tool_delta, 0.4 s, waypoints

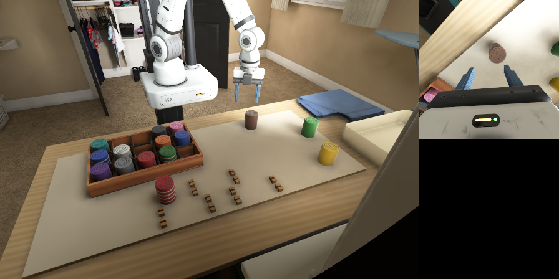R 138 407 819, 0 100 0, 97 0 -22, 68. Base. Camera 559, -1 59 80, 100 2 0

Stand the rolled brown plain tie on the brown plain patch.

R515526546500501500500 B500500501
